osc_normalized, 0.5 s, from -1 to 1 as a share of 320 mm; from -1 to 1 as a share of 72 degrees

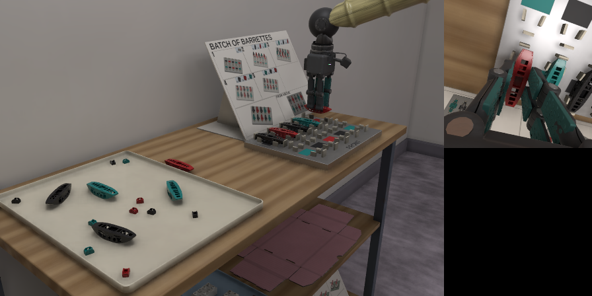R 636 -667 80, 1 0 -100, 10 100 0, 23. Base. Camera 157 535 411, 53 -77 -35, -82 -57 -1

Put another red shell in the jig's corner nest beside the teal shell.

[0.000, -0.006, -0.005, 0.000, 0.000, 0.000, 1.00, 0.000, 0.000, 0.000]
